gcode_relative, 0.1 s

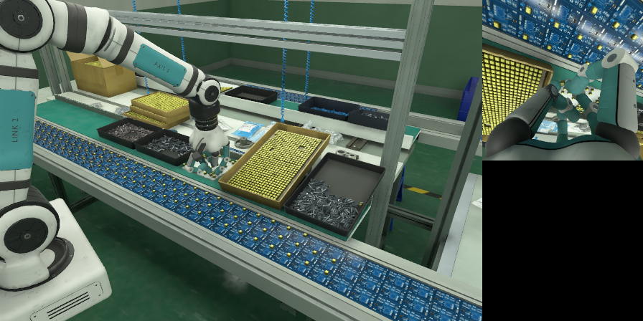R 534 65 63, 10 8 -99, 25 96 11, 27, tips 0 27 99, 26 -9 109, 6 9 147, -16 21 108, -11 -4 147. Base. Camera 77 -656 565, 54 69 -49, 78 -62 -2

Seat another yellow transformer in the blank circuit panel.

G91 G1 X-1.0 Y-22.9 Z-0.6 A-0.1 B0.2 C-1.2 S26.4
